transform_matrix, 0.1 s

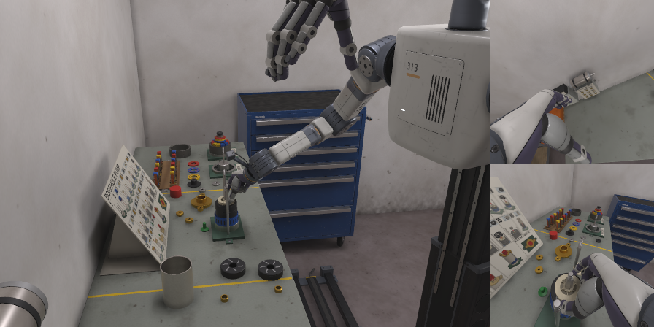R 398 -541 925, 46 -12 -88, -26 -96 0, 35, tips 15 13 124, 15 81 126, 7 44 68, -10 41 60, -22 41 54. L 531 191 1496, 0 0 -100, -100 0 0, 96, tips 15 12 123, 21 -106 124, 4 -106 125, -13 -107 122, -28 -104 102. Base. Camera 823 665 1589, -35 -85 -39, -92 38 -1
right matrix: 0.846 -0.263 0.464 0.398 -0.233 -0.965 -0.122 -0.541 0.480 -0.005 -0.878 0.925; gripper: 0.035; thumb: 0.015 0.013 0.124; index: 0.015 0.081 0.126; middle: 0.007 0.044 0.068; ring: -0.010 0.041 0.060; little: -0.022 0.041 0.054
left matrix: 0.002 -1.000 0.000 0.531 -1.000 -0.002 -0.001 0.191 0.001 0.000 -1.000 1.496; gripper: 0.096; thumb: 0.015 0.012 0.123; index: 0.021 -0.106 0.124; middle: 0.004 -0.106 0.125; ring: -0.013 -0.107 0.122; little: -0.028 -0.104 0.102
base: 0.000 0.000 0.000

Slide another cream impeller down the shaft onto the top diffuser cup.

right matrix: 0.846 -0.263 0.464 0.398 -0.233 -0.965 -0.123 -0.541 0.480 -0.004 -0.877 0.925; gripper: 0.036; thumb: 0.015 0.011 0.124; index: 0.015 0.083 0.126; middle: 0.006 0.043 0.068; ring: -0.010 0.041 0.061; little: -0.021 0.040 0.056
left matrix: 0.002 -1.000 0.000 0.530 -1.000 -0.002 -0.002 0.191 0.002 0.000 -1.000 1.496
